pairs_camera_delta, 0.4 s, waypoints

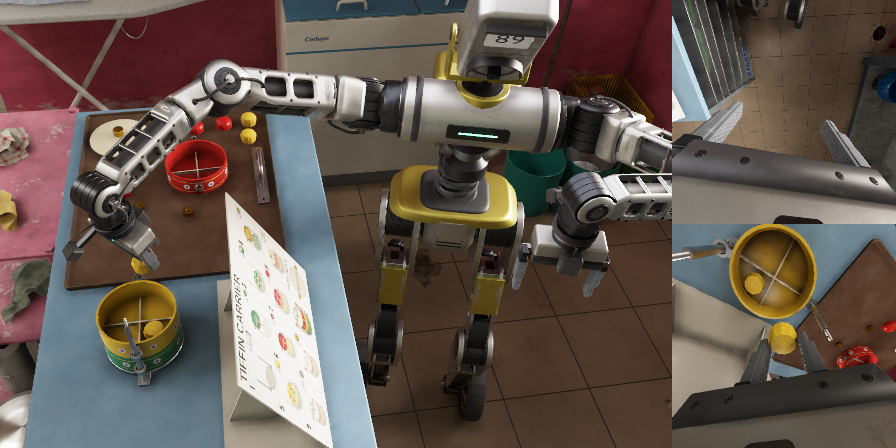R -351 62 1263, 12 52 85, -81 -44 38, 38. L 370 104 1188, -3 69 73, 99 10 -6, 110. Base. Camera 1189, 3 -69 -73

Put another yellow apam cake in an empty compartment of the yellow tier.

R: position x=-2 y=+58 z=+62 rotation rx=-0.2 ry=-0.5 rz=-1.2 grip=-1 | L: position x=+0 y=+0 z=+0 | base forward=+0 left=+0 turn_left=+0.0
